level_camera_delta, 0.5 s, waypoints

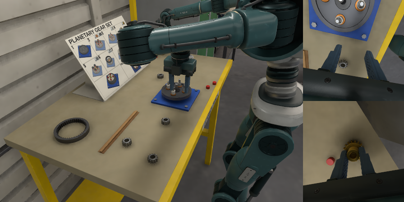R 41 524 1380, -14 98 16, 75 0 66, 24. L 87 460 778, 0 100 0, 90 0 -44, 49. Base. Camera 563, -2 55 83, 100 4 0

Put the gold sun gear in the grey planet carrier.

R502470472500500500489 L456519390500500500500 B500500500
